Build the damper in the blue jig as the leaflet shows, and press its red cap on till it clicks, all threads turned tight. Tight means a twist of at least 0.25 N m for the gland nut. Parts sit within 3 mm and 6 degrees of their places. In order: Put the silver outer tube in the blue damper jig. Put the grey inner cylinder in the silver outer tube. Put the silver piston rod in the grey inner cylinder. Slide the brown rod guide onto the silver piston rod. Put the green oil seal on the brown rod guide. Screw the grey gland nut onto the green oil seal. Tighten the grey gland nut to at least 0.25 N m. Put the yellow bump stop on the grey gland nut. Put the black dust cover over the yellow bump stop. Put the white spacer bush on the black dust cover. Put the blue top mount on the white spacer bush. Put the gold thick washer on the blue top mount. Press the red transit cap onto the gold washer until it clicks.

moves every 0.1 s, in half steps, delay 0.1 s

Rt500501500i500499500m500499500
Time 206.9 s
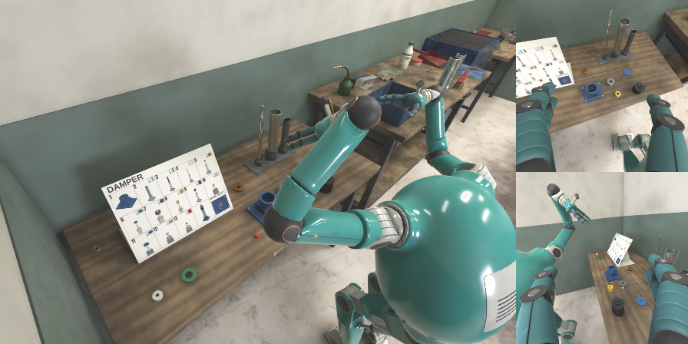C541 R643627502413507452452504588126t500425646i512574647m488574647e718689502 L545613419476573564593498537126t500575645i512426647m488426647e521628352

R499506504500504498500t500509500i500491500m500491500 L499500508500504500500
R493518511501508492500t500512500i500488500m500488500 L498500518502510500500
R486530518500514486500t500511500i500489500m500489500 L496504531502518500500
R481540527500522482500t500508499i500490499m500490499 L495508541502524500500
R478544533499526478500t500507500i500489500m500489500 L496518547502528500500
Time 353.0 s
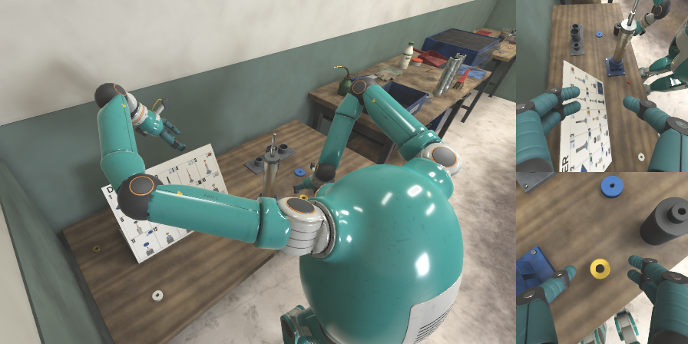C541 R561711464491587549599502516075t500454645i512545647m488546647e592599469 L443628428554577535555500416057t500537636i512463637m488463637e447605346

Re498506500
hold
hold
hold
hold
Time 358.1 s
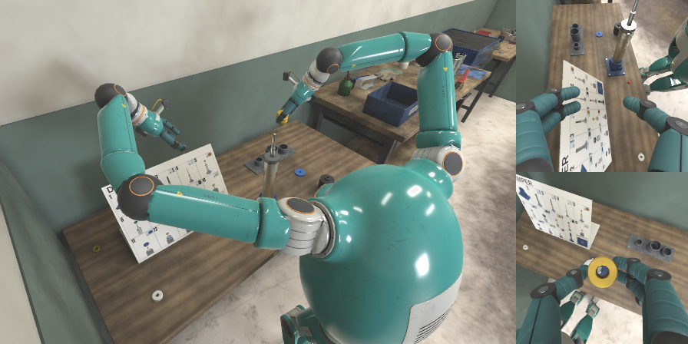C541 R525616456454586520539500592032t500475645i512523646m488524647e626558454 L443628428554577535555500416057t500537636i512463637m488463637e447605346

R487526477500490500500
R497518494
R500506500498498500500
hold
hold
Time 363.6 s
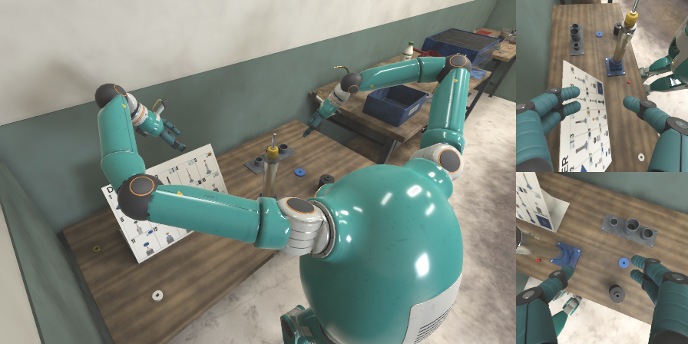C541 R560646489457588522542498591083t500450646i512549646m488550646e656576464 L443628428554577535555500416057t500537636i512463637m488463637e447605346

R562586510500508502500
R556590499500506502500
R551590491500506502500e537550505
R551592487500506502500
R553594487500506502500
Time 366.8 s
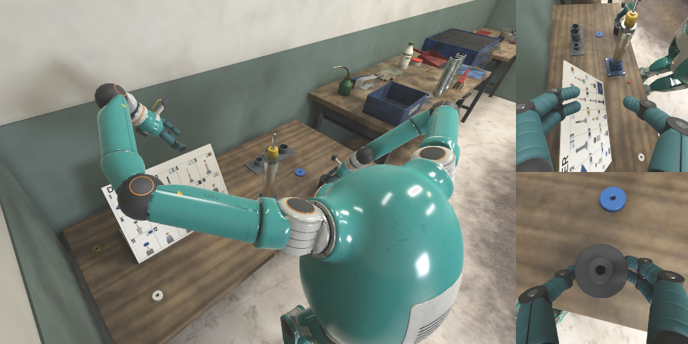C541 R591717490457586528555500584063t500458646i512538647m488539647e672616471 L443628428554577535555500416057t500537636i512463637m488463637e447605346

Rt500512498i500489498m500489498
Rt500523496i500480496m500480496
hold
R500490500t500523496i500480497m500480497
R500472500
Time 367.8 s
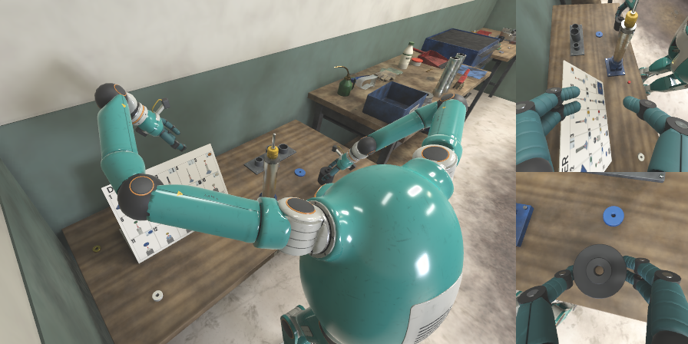C541 R588702489457586528554500584060t500458645i512535647m488535647e673608469 L443628428554577535555500416057t500537636i512463637m488463637e447605346

R449408498500494500500e478448499
R449406498500496500500e477452497
R449408496500496500500
R449406498500494500500
R449412498
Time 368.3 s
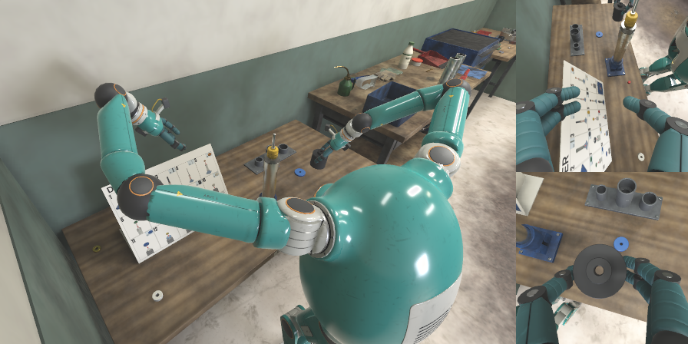C541 R575676489456586526551500586060t500458645i512535647m488535647e668594468 L443627428554576536555500416057t500537636i512463637m488463637e448604346

R448406501500496500500
R449406498500494500500e469460498
R449408498500494500500e465458496
R449408498e463462495 Le498504502
R449410498500496500500e461464495
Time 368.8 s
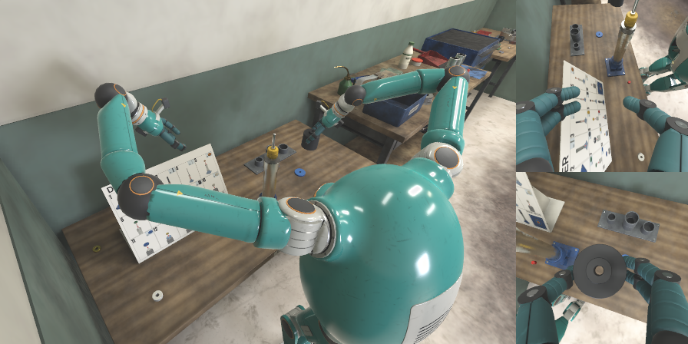C541 R559648488455586523546500589060t500458645i512535647m488535647e658581467 L443627428554577535555500416057t500537636i512463637m488463637e448604346

R447410497500494500500
R445402493502494502500
R446412487500496500500
R443416479500496500500
R441422467500494500500
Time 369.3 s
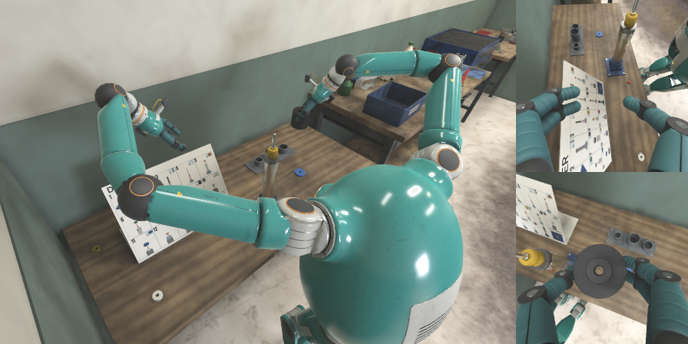C541 R546626485454586521542500591060t500458645i512535647m488535647e648575466 L443628428554577535555500416057t500537636i512463637m488463637e447605346

R441434451500494500500e445464483
R441450435502494502500e445464479
R443468421502496502500e447466477
R451488414500496500500e453472478
R455496413500494500500e455474476
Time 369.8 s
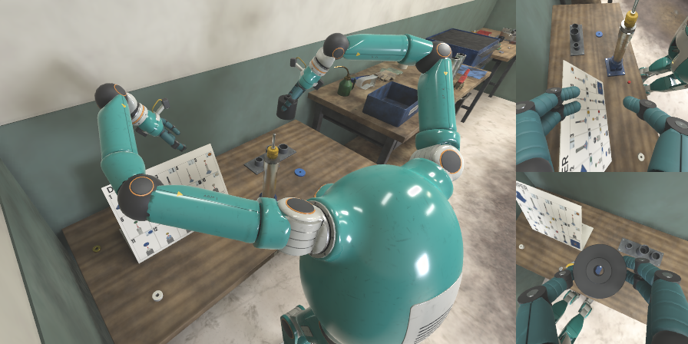C541 R530610470453586519538500593060t500458645i512535647m488535647e632566461 L443628428554577535555500416057t500537636i512463637m488463637e447605346

R459508419
R472524437498496500500
R485544464
R496562488500496500500
R500566498500496500500
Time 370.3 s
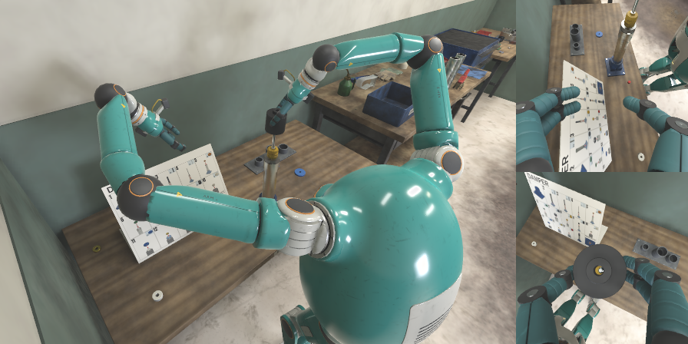C541 R521616451452586517534500594060t500458645i512535647m488535647e621563458 L443628428554577535555500416057t500537636i512463637m488463637e447605346

R500558498e497510510
R500548498498498502500e495508507
R502532498
R502516500500498500500
hold
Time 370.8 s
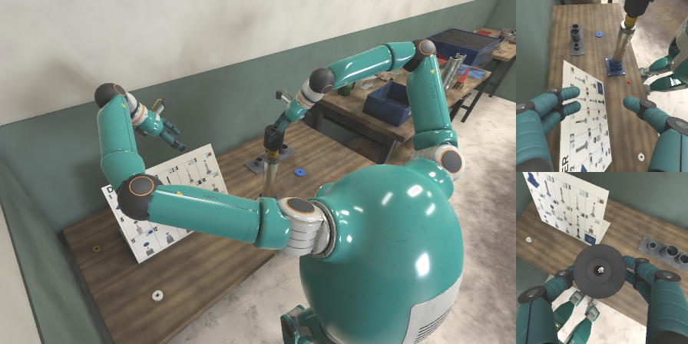C541 R521629450451586516532501595060t500458645i512535647m488535647e620565460 L443628428554577535555500416057t500537636i512463637m488463637e447605346

hold
hold
R498504502499500496500
R499512504497500494500
R498518502
R500520502500500498500
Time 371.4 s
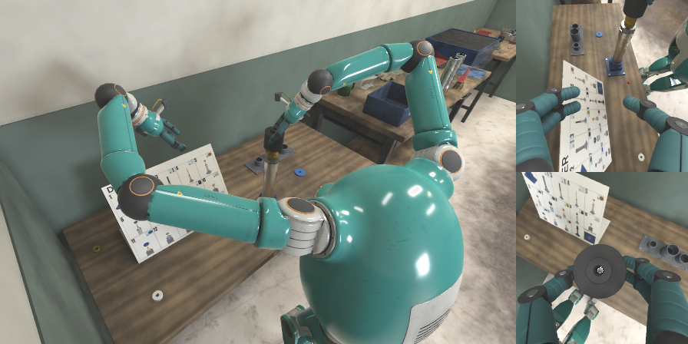C541 R521631451453587515531500595060t500458645i512535647m488535647e619566460 L443628428554577535555500416057t500537636i512463637m488463637e447605346

R502528500
R502538500
R500536500
R500530500
R500526498
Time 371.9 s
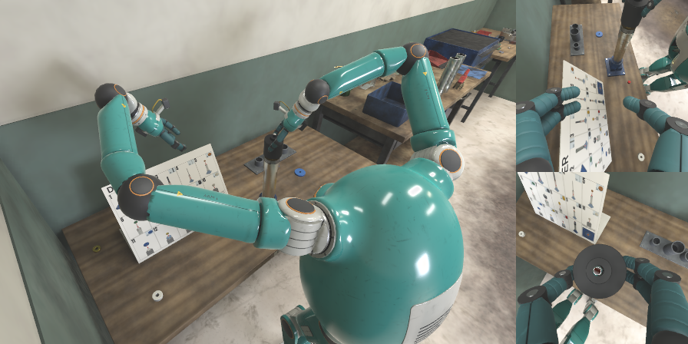C541 R520640451454587515531500595060t500458645i512535647m488535647e617569462 L443628428554577535555500416057t500537636i512463637m488463637e447605346

R502524498
R502522500
R500520500e494500497
R500512500
hold
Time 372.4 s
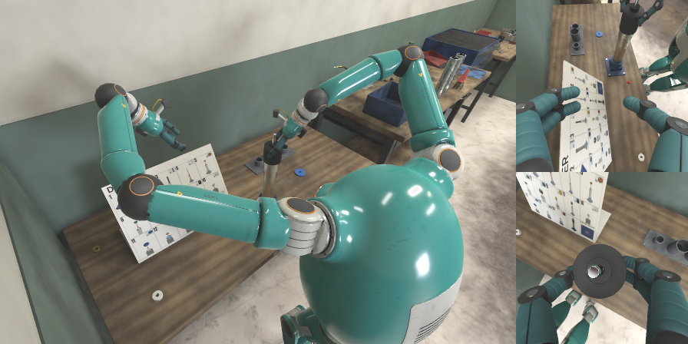C541 R521646451454587515531500595060t500458645i512535647m488535647e615570463 L443628428554577535555500416057t500537636i512463637m488463637e447605346

hold
Rt500518497i500486497m500486497
R500502500t500512500i500489499m500489499
Rt500498504i500505503m500505503
Rt500479503i500525503m500525503
Rt500470500i500532501m500532501
Rt500475498i500533497m500532497
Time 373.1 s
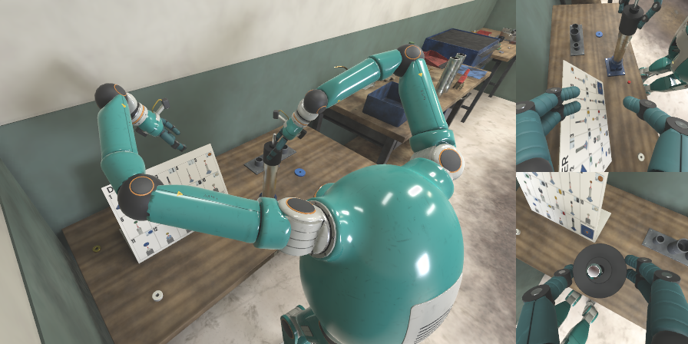C541 R521646451454587515531500595084t500447649i512548650m488548650e615569462 L443628428554577535555500416057t500537636i512463637m488463637e447605346

Rt500486497
Rt500493497
Rt500495498
Rt500496499
R504492499t500499500m500501500 L496506497498498500500t500496496i500505494m500505494
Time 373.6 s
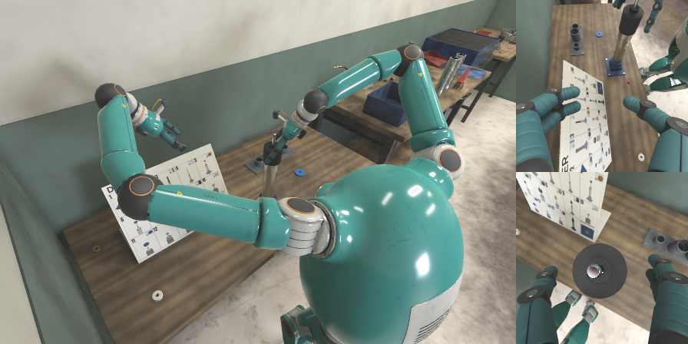C541 R521646451454587515531500595126t500425645i512574647m488573647e615569462 L443628428554577535555500416057t500537636i512463637m488463637e447605346

R512476496 L488518487496492501500t500495494
R521458493 L481534476492484501500i500505495m500505495
R533440492 L471548465488476502500i500503498m500503498
R545438504500504500500 L464562458486470502500
R558456531500510500500 L462570452484466502500t500499500
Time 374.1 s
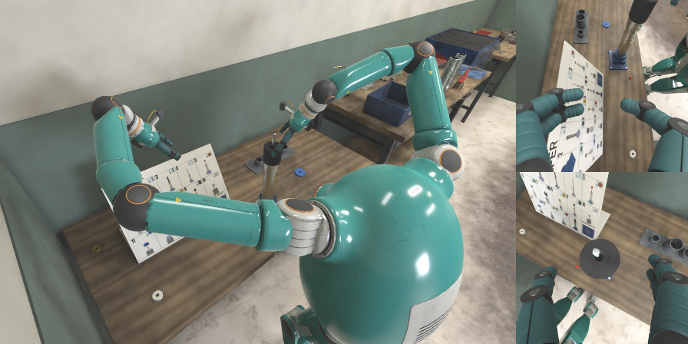C541 R528634450454587516532500595126t500425646i512574647m488574647e625566461 L437639421547580537569494428046t500532630i512469631m488470631e448605337

R568476556500514500500e581502502 L459574451482464502500t500500501
R570492572500516500500e577510502 L461574449482464502500t500500502i500503499m500503499
R568502574500518500500 L465574446482462504500t500501501i500501500m500501500
R568512574502518502500 L468574442482460504500t500498499i500502499m500502499
R565526570502520502500 L474576439482460502500t500500498i500499500m500499500
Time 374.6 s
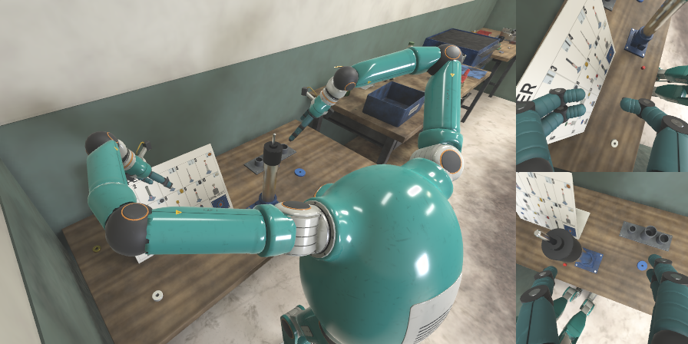C541 R545631467455587522545501589126t500425646i512574647m488574647e643568462 L427657408532587537588487455044t500533631i512471630m488471630e450605326

R561542567502520500500 L478574438480462503500t500500499i500501500m500501500
R556554563502520500500e543524503 L482574436480462503500t500499500i500499501m500499501
R552566556500520500500 L488574435482462502500m500499500
R547572548502520502500 L495572432482464502500i500499500m500499500
R544582545502518502500 L501572429482464502500
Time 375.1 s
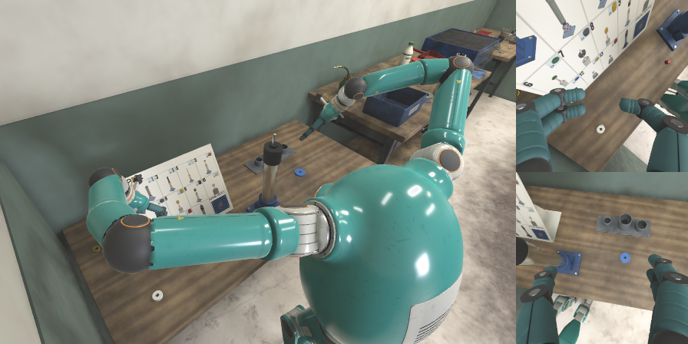C541 R562648486460586532562500578126t500425646i512574647m488574647e658578464 L422680388517594529599484496043t500531630i512471631m488471631e455601315

R540580541500518502500 L505570429482464502500
R535574536500516500500 L511568428482464502500
R528560531502512500500e503520510 L513566428482464504500
R521546524502510502500 L515566426482464504500
R514530514 L515566428482464502500
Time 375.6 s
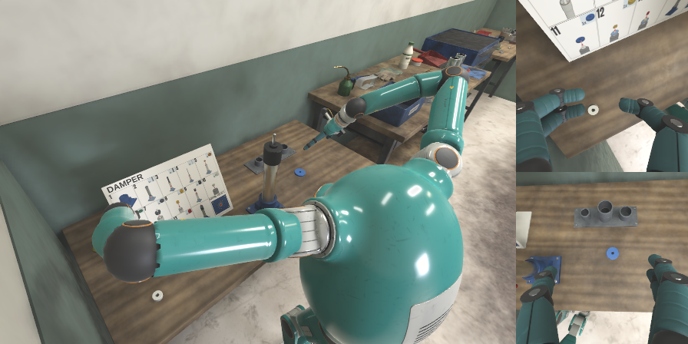C541 R571665495463585538572500570126t500425646i512574647m488574647e661585467 L424697370506598519595488529043t500531630i512470630m488471631e457598311

R507514505500504500500 L515568431482462502500
R500502502 L514572440482462502500
L510572454482466502500
L506564471486474502500
L502550488490480501500
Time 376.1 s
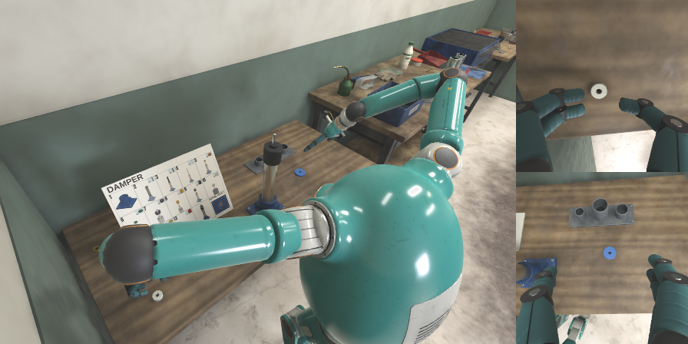C541 R572668497464585539573500568126t500425646i512574647m488574647e661587468 L427717354501600504580497560043t500531630i512470630m488471631e456601312

L501534496494486501500
L500516500
hold
hold
L502514498
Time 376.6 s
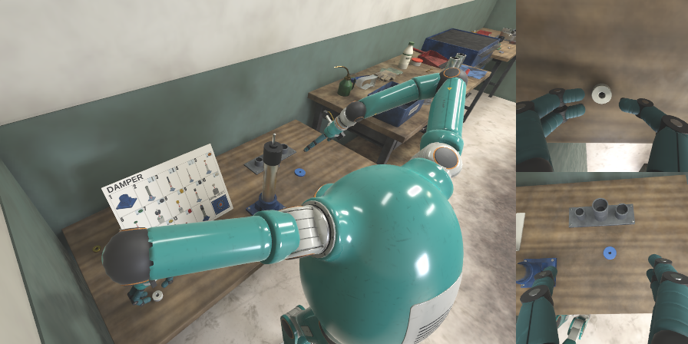C541 R572668497464585539573500568126t500425646i512574647m488574647e661587468 L427723352500600500575500566043t500531630i512470630m488471631e453606314

L501530496
L500536498
L500530498
L502518500
hold
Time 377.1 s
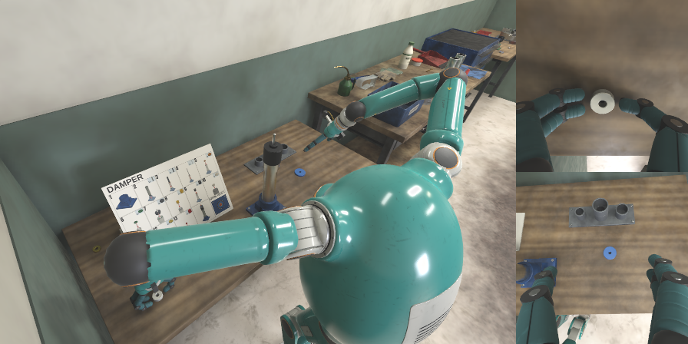C541 R572668497464585539573500568126t500425646i512574647m488574647e661587468 L427730352500600500575500566043t500531630i512470630m488471631e452611316

hold
hold
L500498500t500495500i500504501m500504501
Lt500494500
L498498500i500505500m500505500
Li500505500m500505500
